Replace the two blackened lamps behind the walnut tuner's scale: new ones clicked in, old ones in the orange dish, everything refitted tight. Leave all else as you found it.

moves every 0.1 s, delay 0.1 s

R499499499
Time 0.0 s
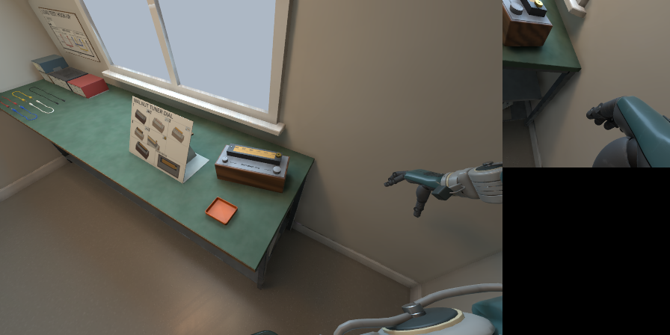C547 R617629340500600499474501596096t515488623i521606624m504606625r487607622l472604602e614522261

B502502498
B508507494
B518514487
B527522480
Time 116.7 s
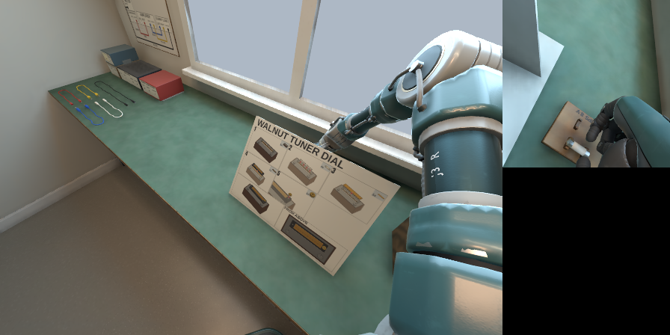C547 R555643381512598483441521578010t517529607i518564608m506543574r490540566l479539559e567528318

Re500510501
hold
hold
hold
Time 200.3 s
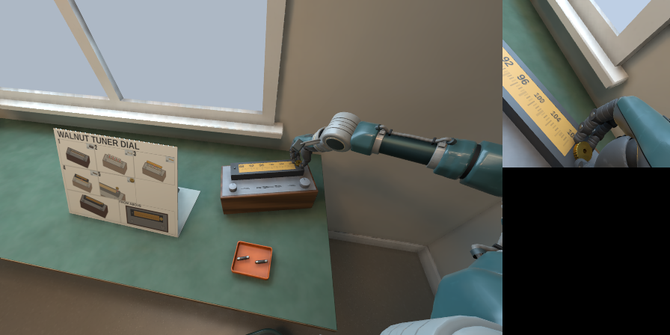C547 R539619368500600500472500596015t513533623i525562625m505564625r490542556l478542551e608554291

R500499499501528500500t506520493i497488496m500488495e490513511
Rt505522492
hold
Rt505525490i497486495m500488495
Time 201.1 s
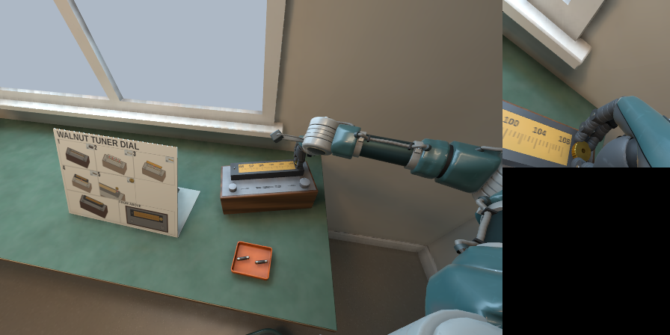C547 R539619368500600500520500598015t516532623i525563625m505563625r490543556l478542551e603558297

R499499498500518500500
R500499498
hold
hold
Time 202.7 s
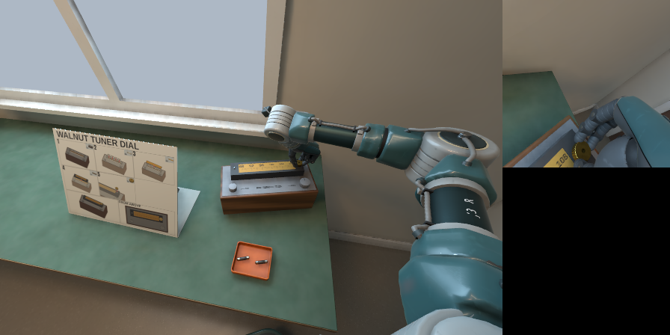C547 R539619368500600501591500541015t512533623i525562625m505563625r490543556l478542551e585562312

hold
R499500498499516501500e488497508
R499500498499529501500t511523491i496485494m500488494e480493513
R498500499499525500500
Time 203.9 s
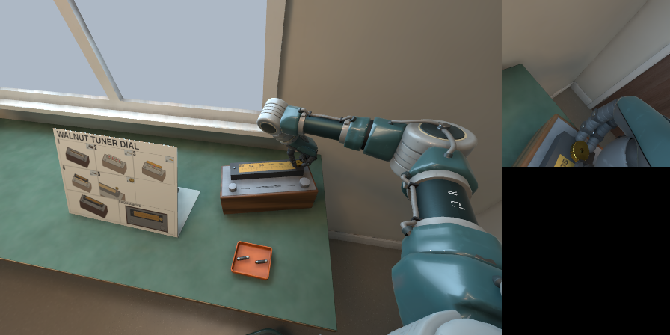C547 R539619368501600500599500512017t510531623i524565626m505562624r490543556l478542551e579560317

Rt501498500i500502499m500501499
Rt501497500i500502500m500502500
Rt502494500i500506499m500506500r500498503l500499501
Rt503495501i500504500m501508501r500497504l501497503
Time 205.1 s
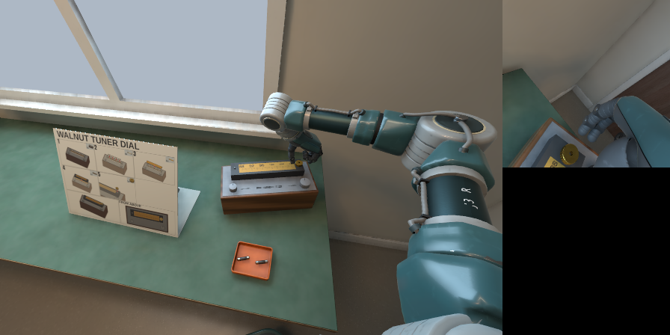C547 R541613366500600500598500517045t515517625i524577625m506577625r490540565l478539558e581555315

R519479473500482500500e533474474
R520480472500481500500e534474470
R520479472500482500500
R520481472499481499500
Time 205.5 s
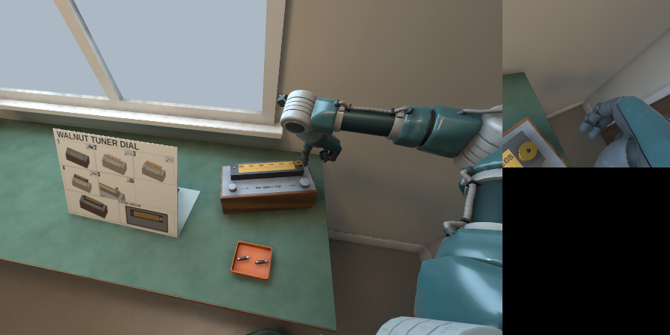C547 R548604357500600501591500541050t515514625i524579625m506579625r490540566l478539559e594547306

R518482476500483499500
R514486481500487500500
R508491488500492500500
hold
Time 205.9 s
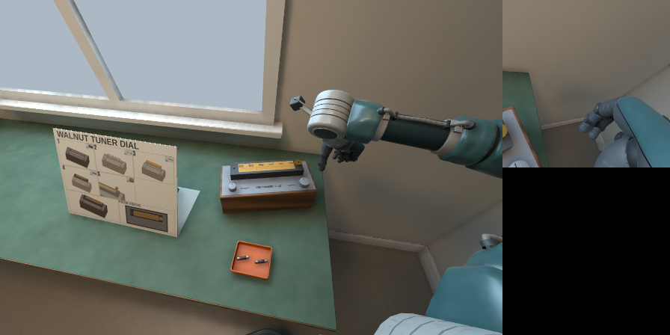C547 R555598348500600501581500559050t515514625i524579625m506579625r490540566l478539559e606547293

hold
hold
hold
hold
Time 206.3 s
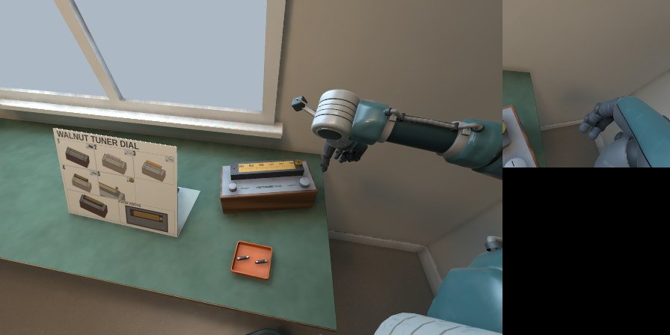C547 R555598348500600500580500560050t515514625i524579625m506579625r490540566l478539559e607547291

hold
hold
hold
hold
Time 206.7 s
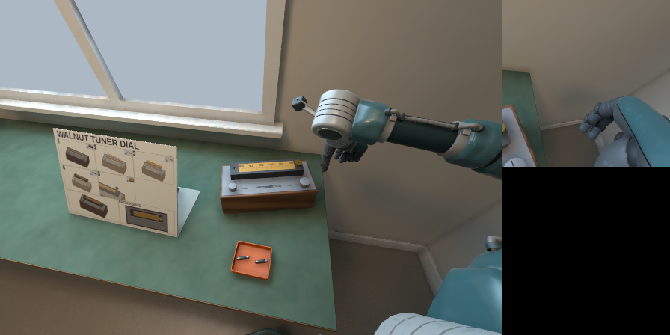C547 R555598348500600500580500560050t515514625i524579625m506579625r490540566l478539559e607547291

hold
hold
hold
hold
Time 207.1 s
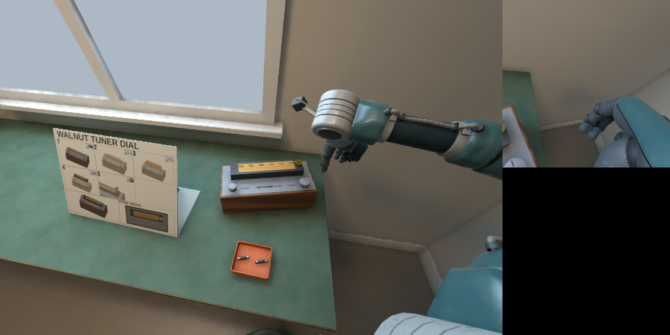C547 R555598348500600500580500560050t515514625i524579625m506579625r490540566l478539559e607547291

done
